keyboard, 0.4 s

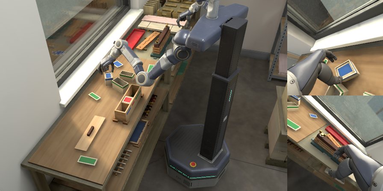R 297 1086 2138, 0 100 0, -97 0 26, 43, tips 15 17 125, 23 76 125, 7 76 125, -10 41 66, -22 39 60. L -275 1200 1692, 0 100 0, 97 0 23, 60, tips 15 -10 124, 24 -84 126, 6 -84 125, -10 -41 62, -22 -39 57. Base. Camera 2117, -1 64 77, 100 2 0

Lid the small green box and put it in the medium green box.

R> x1 L> a34 r14 s68 q15 ring 0 0 1 little 0 0 1
